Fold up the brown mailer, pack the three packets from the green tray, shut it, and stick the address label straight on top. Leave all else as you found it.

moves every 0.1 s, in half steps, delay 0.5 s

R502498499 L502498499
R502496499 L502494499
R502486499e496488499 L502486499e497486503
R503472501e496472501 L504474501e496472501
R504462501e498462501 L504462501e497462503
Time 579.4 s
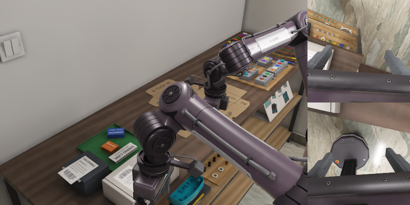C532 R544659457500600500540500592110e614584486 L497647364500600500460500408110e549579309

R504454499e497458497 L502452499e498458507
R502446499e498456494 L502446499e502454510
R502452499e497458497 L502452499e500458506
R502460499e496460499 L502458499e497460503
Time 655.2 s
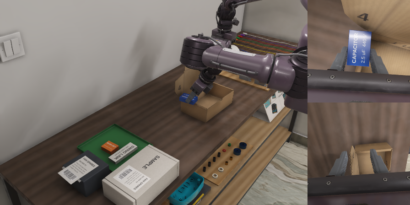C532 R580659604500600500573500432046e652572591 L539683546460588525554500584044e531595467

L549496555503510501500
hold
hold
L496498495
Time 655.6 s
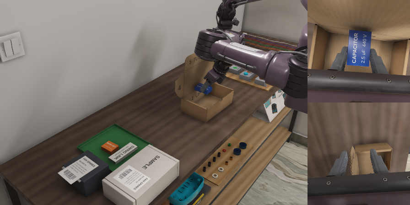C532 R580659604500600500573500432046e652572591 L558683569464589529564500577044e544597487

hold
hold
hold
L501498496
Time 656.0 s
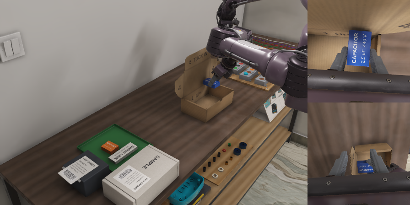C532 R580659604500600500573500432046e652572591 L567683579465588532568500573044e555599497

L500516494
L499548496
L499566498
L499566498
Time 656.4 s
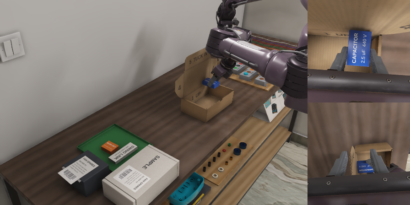C532 R580659604500600500573500432046e652572591 L566683579465588532568500573044e555599496

L501552496
L501532496500500500500
L501522497
L501520497
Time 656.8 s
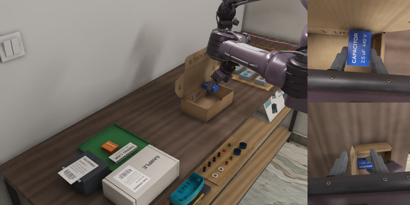C532 R580659604500600500573500432046e652572591 L566691579465588532568500573044e555602497

L501514497500500500509
hold
L501500496
hold
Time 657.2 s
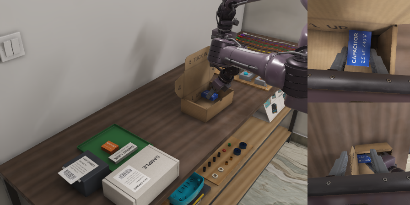C532 R580659604500600500573500432046e652572591 L566701579465588532568500573044e557608498

hold
hold
hold
hold
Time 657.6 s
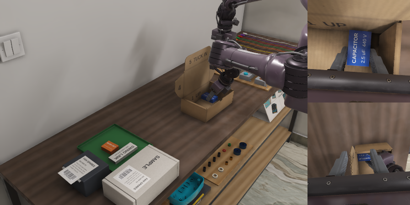C532 R580659604500600500573500432046e652572591 L566704579465588532568500573044e558610498

hold
hold
L499498496
L497498497
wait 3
L501472497e499480503
L501444497
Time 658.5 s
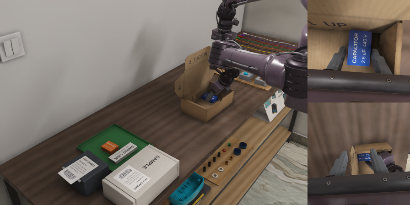C532 R580659604500600500573500432046e652572591 L566704579465588532568500573053e558610498

L499414496
L493400486500500500503
L463428452500498500500
L432470416
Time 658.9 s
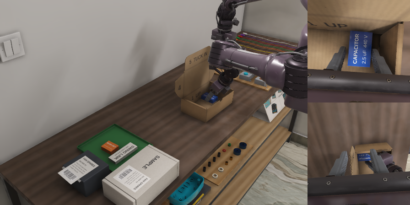C532 R580659604500600500573500432046e652572591 L566703579465588532568500573053e558610498

L414494397
L413500393500498500500
L415500394e434486398
L417498398500498500500e445482394
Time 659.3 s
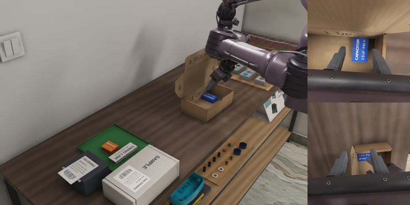C532 R580659604500600500573500432046e652572591 L564685577465588532568500573053e554600496

L415498401500498500500
L410500403
L402500410500496500500
L397500416
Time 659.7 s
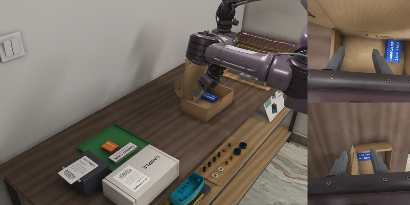C532 R580659604500600500573500432046e652572591 L546683555465588532567500574056e536596477

L393498422498496501500e496498406
L390498425e503496418
L390498429500498500500
L390498429500496500500
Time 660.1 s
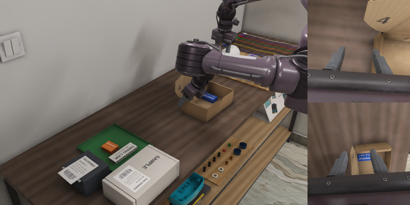C532 R580659604500600500573500432046e652572591 L526683533465588531566500575056e526593451

L389498427500496500500
L390500429
L390498429500498500500e506502476
L391498429500496500500e503498490
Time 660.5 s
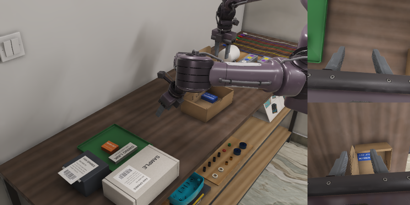C532 R580659604500600500573500432046e652572591 L502683516464588530564500577056e525593428

L390496431501496502500
L399496437501496502500
L441498460
L485498486
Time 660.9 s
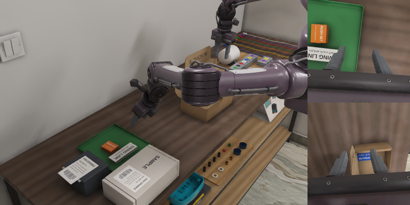C532 R580659603500600500573500432046e652572591 L477683500464588529562500578056e527594415

hold
hold
hold
hold
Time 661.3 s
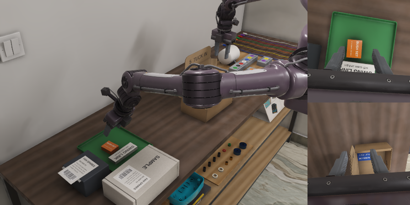C532 R580659603500600500573500432046e652572591 L453683485463588529560499580056e527595413

L505498502
L506498504
hold
hold
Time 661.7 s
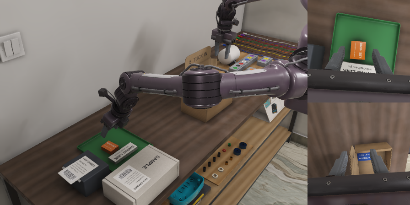C532 R580659603500600500573500432046e652572591 L453683484462588529560500580056e527595413

hold
L503540497
L502580495498500501500
L503582497
L503564501
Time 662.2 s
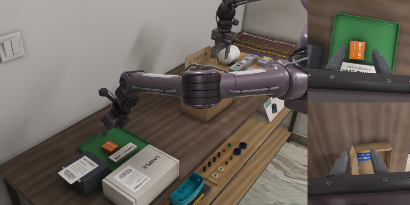C532 R580659603500600500573500432046e652572591 L453683485462588529560500580056e527595413

L504546499
L504530499
L504514499
hold
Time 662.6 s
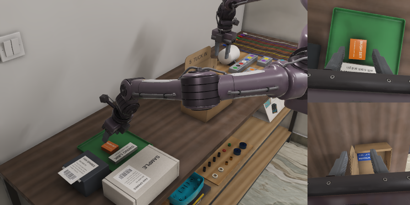C532 R580659603500600500573500432046e652572591 L453692484462588528560500580056e527599415

hold
L502498499500500500497
hold
hold
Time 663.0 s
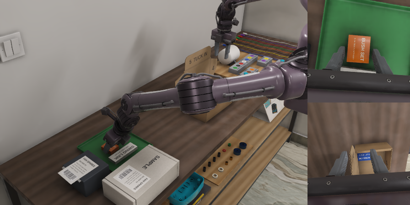C532 R580659603500600500573500432046e652572591 L453704484462588528560501580056e526604419

hold
L504496499500500500497
hold
L502498499500500500497
hold
L504498501500500500497
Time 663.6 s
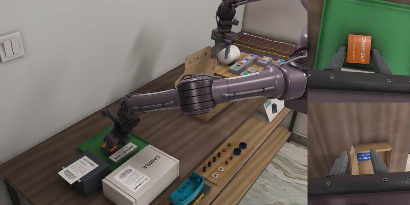C532 R580659603500600500573500432046e652572591 L453705484462588528560500580053e526604419

hold
L502496499500500500497
L502496499
L502494499
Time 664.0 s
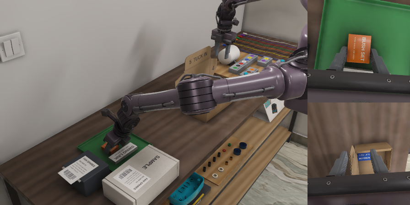C532 R580659603500600500573500432046e652572591 L453705484462588528560500580047e526604419

L502480499
L502462499
L502442499e500472494
L504430499
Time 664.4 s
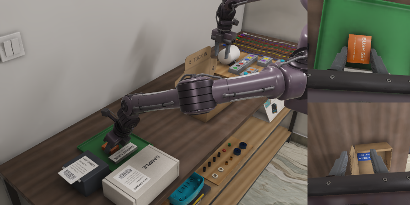C532 R580659603500600500573500432046e652572591 L453705484463589528560500580044e526604419

L504422501
L504428499
L502456499
L502484499
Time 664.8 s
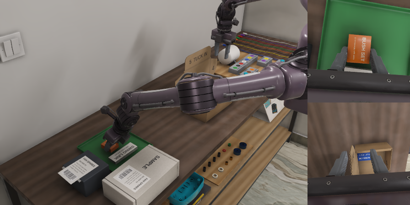C532 R580659603500600500573500432046e652572591 L453701484463588528560500580044e526602417

hold
L503498501
L511498507
L554498532500502500500
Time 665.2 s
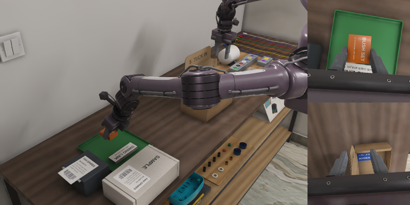C532 R580659603500600500573500432046e652572591 L453685484463588528560500580044e527596413

L598496560
L617496573501504502500e497490514
L620498574
L620498574500502500500
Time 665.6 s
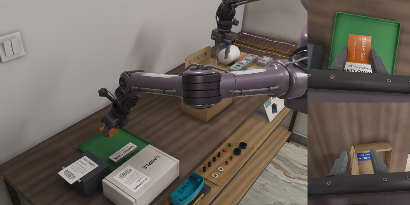C532 R580659603500600500573500432046e652572591 L453683484463589528560500580044e527595413

L619500572499504498500
L617500573
L617498573500504500500e488496579
L620498574e493490592
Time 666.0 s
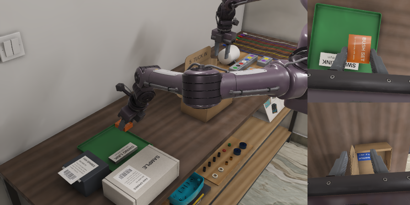C532 R580659603500600500573500432046e652572591 L471683496463588529562500579044e528594413

L618498574500502500500
L612498581500504500500
L605500585
L600500594500504500500
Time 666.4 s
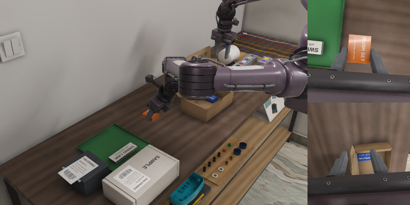C532 R580659603500600500573500432046e652572591 L497683512464589529563500577044e525594422

L593498600e543504625
L588496604502504499500
L582496598
L551498558
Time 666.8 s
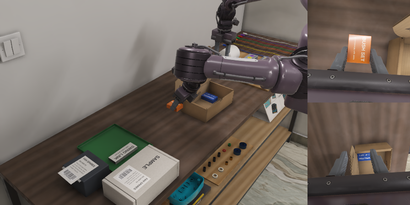C532 R580659604500600500573500432046e652572591 L522683530464588530565501576044e525593444

L516498515
hold
L498498494
L501504496
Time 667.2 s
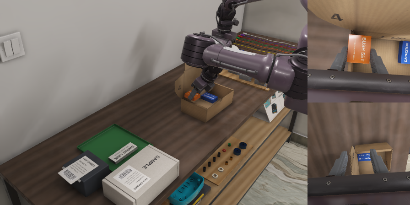C532 R580659604500600500573500432046e652572591 L543683553465588531567501574044e533594471

L502532499
L500560500
L499570498500502500500
L499564496
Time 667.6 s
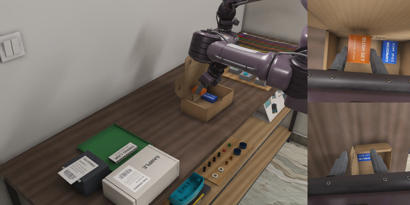C532 R580659604500600500573500432046e652572591 L549683561465588531568500574044e538596479

L499546496
L501528496
L501520497
L501518497500500500509
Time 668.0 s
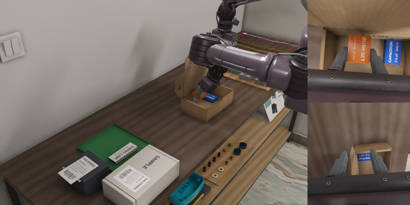C532 R580659604500600500573500432046e652572591 L549691561465588531568500574044e539600480

L501510497
hold
hold
hold
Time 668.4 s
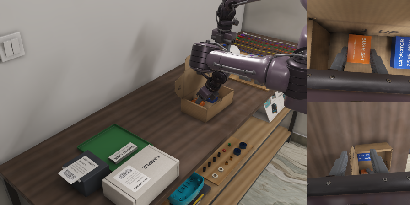C532 R580659604500600500573500432046e652572591 L549702561466588532568500573044e540606481

hold
hold
hold
L498498494
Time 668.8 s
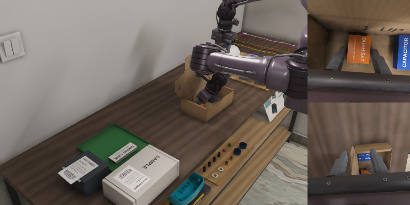C532 R580659604500600500573500432046e652572591 L549705561466588532568500573053e540607482

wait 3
L499474498
L499446496e494468496
L501416496e492450495
L496400489500498500500
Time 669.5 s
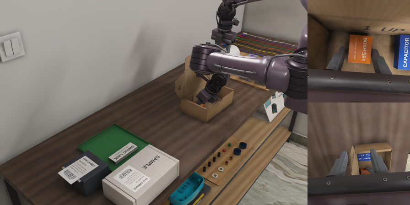C532 R580659604500600500573500432046e652572591 L549704560466588532568500573053e540607481

L469428454499494498500
L438466416499488496500
L422490394501484496500
L418498391501480496500
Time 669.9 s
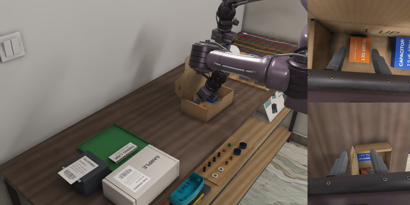C532 R580659604500600500573500432046e652572591 L549699560466588532568500573053e539604481

L415500394500472494500e470496405
L414500401499464492500e480496409
L409498405500452489500e487502422
L403500407499442485500e493502434
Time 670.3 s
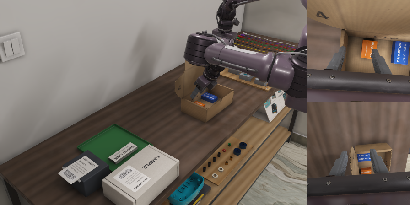C532 R580659604500600500573500432046e652572591 L542684551465589530565500576053e532595470

L400500411501436485500
L399500413501432485500
L401498414500432483500
L403498414500432483500
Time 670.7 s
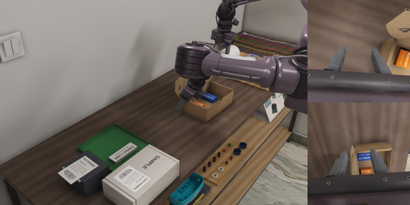C532 R580659603500600500573500432046e652572591 L523683528464591523547496588053e525594447

L403498414500430483500e501502496
L404498416500432483500e500490517
L404498417499432485500e500482540
L412496426500436487500e500486559
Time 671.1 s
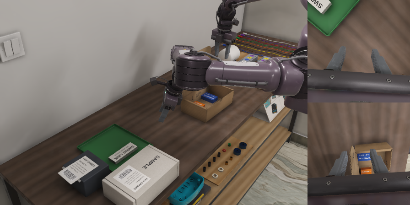C532 R580659604500600500573500432046e652572591 L501684508468594507500493600053e524595433

L446492456502462493500e500496547
L485494486
hold
L504498499498500501500
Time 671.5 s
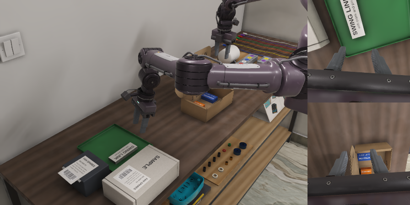C532 R580659603500600500573500432046e652572591 L478684488482598494448496585053e524595430

hold
hold
hold
L504498499
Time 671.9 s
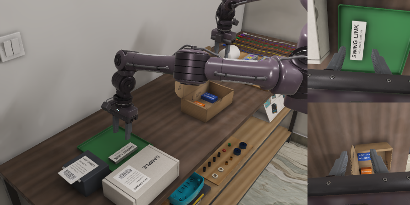C532 R580659604500600500573500432046e652572591 L466683478492599490425500566053e524592437

L506498498
L506498498
hold
L504498501
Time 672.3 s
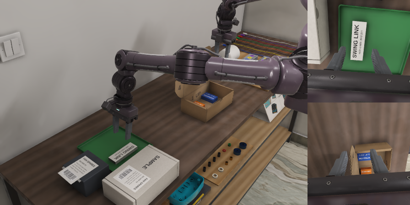C532 R580659604500600500573500432046e652572591 L466683478492599489424501566053e524593438

hold
L504498499
L503516497
L505550496501500502500
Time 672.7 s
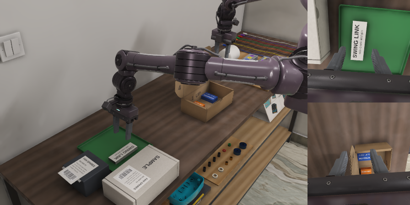C532 R580659603500600500573500432046e652572591 L466683478491599489425501566053e524593437

L506570498
L504566499
L502552499
L502538499
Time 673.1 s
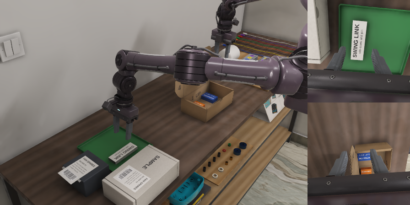C532 R580659604500600500573500432046e652572591 L466684478491599489425501566053e524593437

L504528499
L504524499
L504518499
hold
